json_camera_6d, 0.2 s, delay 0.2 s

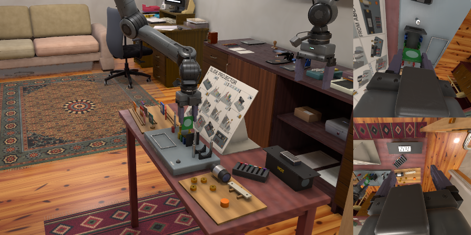R 433 -117 1140, -1 92 39, 54 33 -77, 94. L 46 8 1484, -2 91 41, -92 14 -36, 49. Base. Camera 718, 1 -92 -39
{"right": {"position": [0.433, -0.117, 1.140], "rotation": [0.842, -0.204, 0.499, 0.539, 0.330, -0.775], "gripper": 0.094}, "left": {"position": [0.046, 0.008, 1.484], "rotation": [0.387, 0.381, -0.839, -0.922, 0.142, -0.361], "gripper": 0.049}, "base": [0.000, 0.000, 0.000]}

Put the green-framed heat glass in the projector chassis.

{"right": {"position": [0.433, -0.117, 1.140], "rotation": [0.842, -0.204, 0.499, 0.539, 0.331, -0.774], "gripper": 0.094}, "left": {"position": [0.046, 0.014, 1.488], "rotation": [0.393, 0.377, -0.839, -0.919, 0.147, -0.365], "gripper": 0.045}, "base": [0.000, 0.000, 0.000]}
